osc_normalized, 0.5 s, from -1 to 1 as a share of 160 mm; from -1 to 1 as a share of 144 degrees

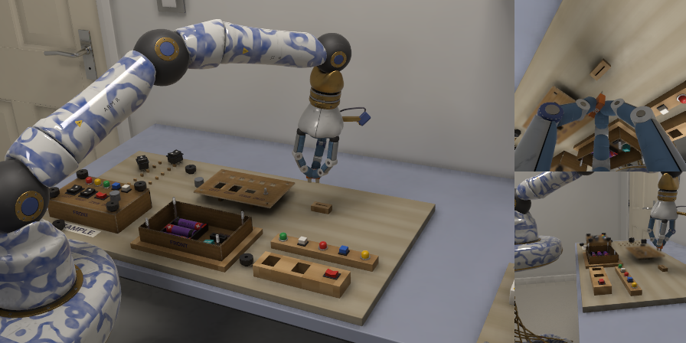R 593 -257 119, -4 16 -99, -98 -22 0, 2, tips 0 -13 146, 5 5 144, -5 5 145. Base. Camera -592 -832 766, 77 46 -44, 48 -87 -7

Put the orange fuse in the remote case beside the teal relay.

[-0.328, 0.244, 0.045, -0.030, -0.049, 0.355, 0.39, 0.000, -0.003, 0.006, 0.000, 0.000, 0.000, 0.000, 0.000, 0.000, 0.000, 0.000, 0.000]
